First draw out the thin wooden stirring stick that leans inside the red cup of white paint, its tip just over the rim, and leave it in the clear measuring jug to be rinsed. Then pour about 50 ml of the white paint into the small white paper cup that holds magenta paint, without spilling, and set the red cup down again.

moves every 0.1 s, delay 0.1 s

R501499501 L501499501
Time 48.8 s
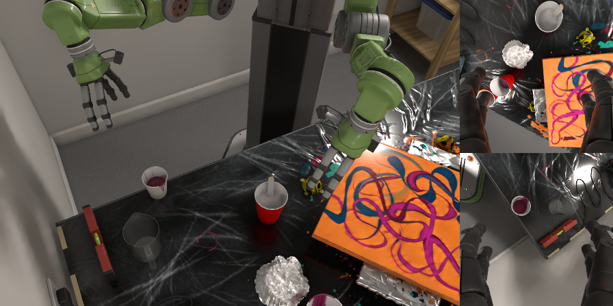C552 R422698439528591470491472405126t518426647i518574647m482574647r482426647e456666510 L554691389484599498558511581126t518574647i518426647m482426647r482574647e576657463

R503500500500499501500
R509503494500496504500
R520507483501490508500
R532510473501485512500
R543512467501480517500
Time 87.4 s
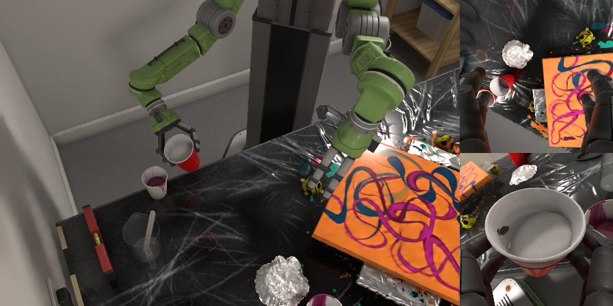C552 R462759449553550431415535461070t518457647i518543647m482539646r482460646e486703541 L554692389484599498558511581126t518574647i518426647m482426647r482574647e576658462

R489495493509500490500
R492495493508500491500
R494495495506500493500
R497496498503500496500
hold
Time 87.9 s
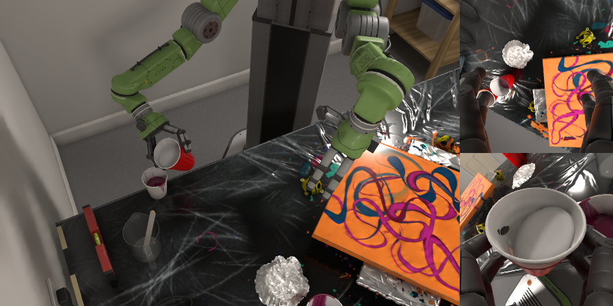C552 R457757446561550438422554467069t518457646i518543647m482539646r482461646e475700532 L554692389484599498558511581126t518574647i518426647m482426647r482574647e576658462

hold
hold
R500499501
hold
hold
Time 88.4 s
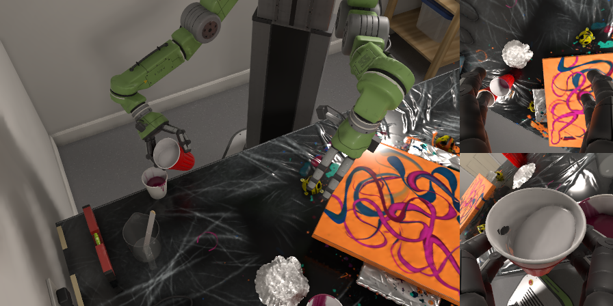C552 R457757446561550439423554467069t518457646i518543647m482539646r482461646e474700531 L554692389484599498558511581126t518574647i518426647m482426647r482574647e576658462

hold
hold
hold
hold
hold
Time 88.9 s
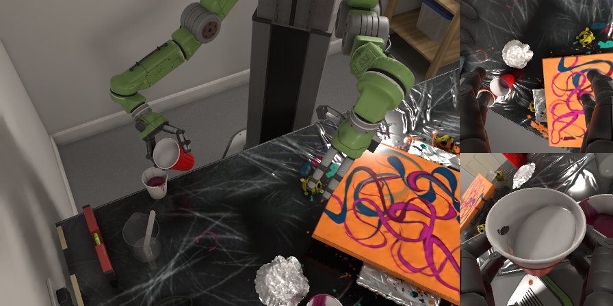C552 R457757446561550439423554467069t518457646i518543647m482539646r482461646e474700531 L554692389484599498558511581126t518574647i518426647m482426647r482574647e576658462

hold
hold
hold
hold
hold
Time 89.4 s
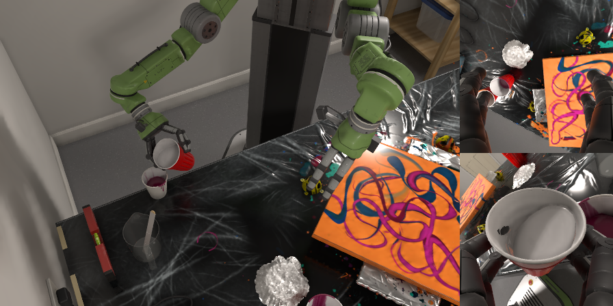C552 R457757446561550439423554467069t518457646i518543647m482539646r482461646e474700531 L554692389484599498558511581126t518574647i518426647m482426647r482574647e576658462

hold
hold
R500497501503500497500
R500495500506500495500
R499494500507500494500
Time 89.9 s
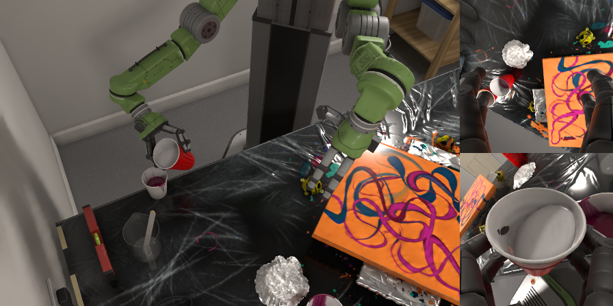C552 R457756446563550441425559470069t518457646i518543647m482539646r482461646e473699530 L554692389484599498558511581126t518574647i518426647m482426647r482574647e576658462

R499495500506501493500
R499495500506501492500
R500495500507500492500
R500495500506500493500
R500495501505500494500
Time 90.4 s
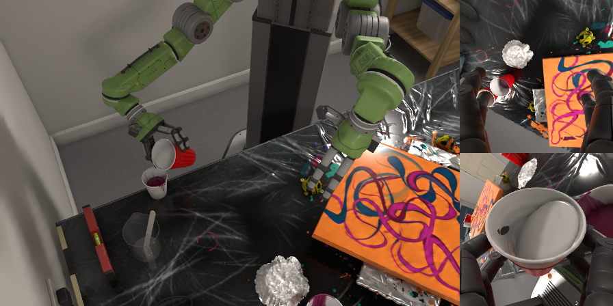C552 R456754445569548446433571478069t518457646i518543647m482539646r482461646e469697527 L554692389484599498558511581126t518574647i518426647m482426647r482574647e576658462

R500495501505500495500
R500496501504500495500
R500497501504499495500
R500497500503500496500
hold
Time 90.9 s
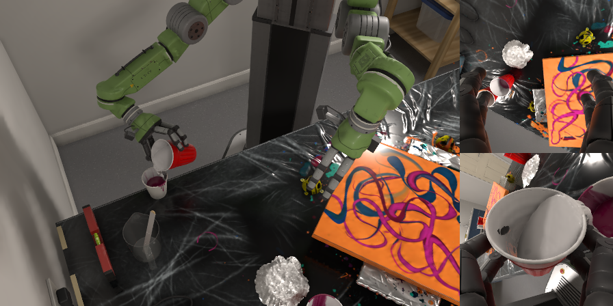C552 R456753445574546450440579484069t518457646i518543647m482539646r482461646e465695523 L554692389484599498558511581126t518574647i518426647m482426647r482574647e576658462

hold
hold
hold
hold
hold
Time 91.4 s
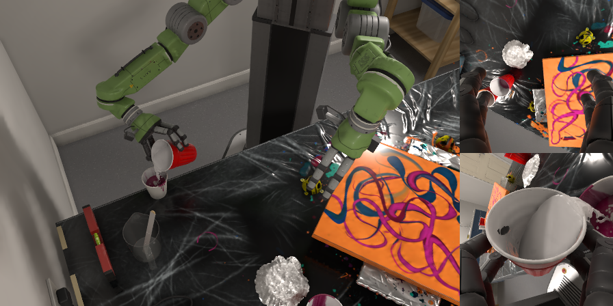C552 R456753445574545450441579485069t518457646i518543647m482539646r482461646e464695523 L554692389484599498558511581126t518574647i518426647m482426647r482574647e576658462

hold
hold
hold
hold
hold
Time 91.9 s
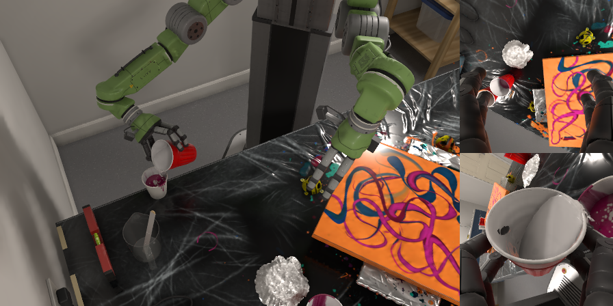C552 R456753445574545450441579485069t518457646i518543647m482539646r482461646e464695523 L554692389484599498558511581126t518574647i518426647m482426647r482574647e576658462

hold
hold
hold
hold
hold
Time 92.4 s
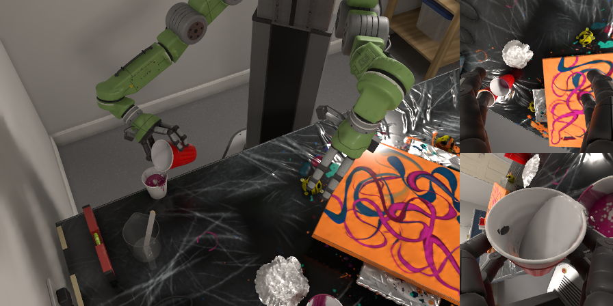C552 R456753445574545450441579485069t518457646i518543647m482539646r482461646e464695523 L554692389484599498558511581126t518574647i518426647m482426647r482574647e576658462

hold
hold
hold
hold
hold
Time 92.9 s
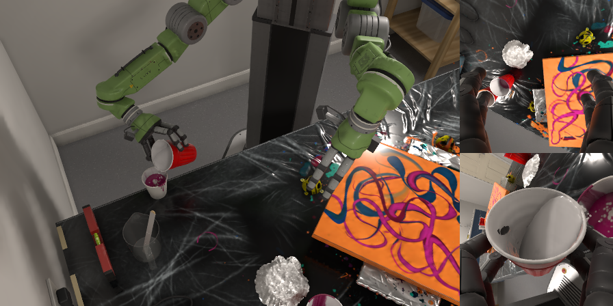C552 R456753445574545450441579485069t518457646i518543647m482539646r482461646e464695523 L554692389484599498558511581126t518574647i518426647m482426647r482574647e576658462

hold
hold
hold
hold
hold
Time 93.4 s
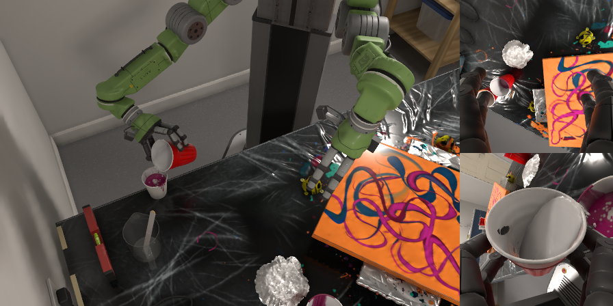C552 R456753445574545450441579485069t518457646i518543647m482539646r482461646e464695523 L554692389484599498558511581126t518574647i518426647m482426647r482574647e576658462

hold
hold
hold
hold
hold
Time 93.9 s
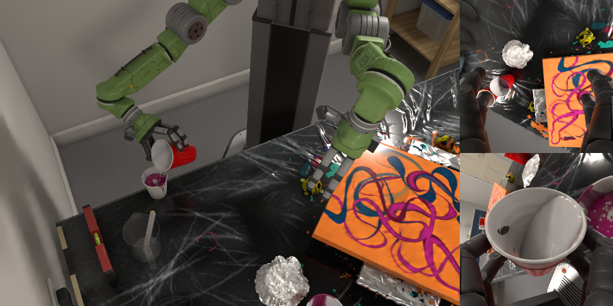C552 R456753445574545450441579485069t518457646i518543647m482539646r482461646e464695523 L554692389484599498558511581126t518574647i518426647m482426647r482574647e576658462

hold
hold
hold
hold
hold
